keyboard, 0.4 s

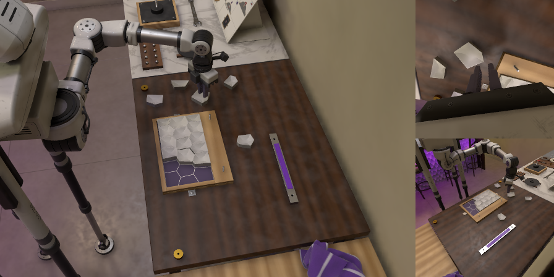R -13 1077 1067, 1 100 -1, 65 -1 -76, 16. Base. Camera 1154, 0 78 62, 100 0 0

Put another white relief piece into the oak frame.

> a5 f19 w29 q14 z60
